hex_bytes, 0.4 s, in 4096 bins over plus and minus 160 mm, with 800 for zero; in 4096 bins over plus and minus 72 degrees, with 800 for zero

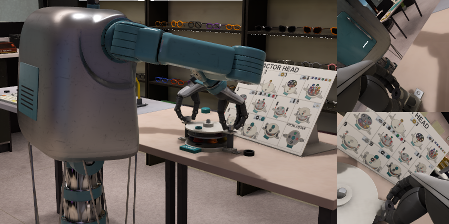R 204 391 1634, -1 100 0, 94 1 33, 24, tips 17 27 124, 24 66 125, 7 66 125. L 69 392 1771, 0 100 -1, 91 0 41, 23, tips 15 -27 124, 24 -65 125, 7 -65 125. Base. Camera 1340, 0 21 98, 100 0 0

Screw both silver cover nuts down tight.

8067F380A7FE7EE37BB558007DA7FC8008008007FF8207FF8038088047FB7F937AAA57FD8308028007CF8008007D67FF800800800
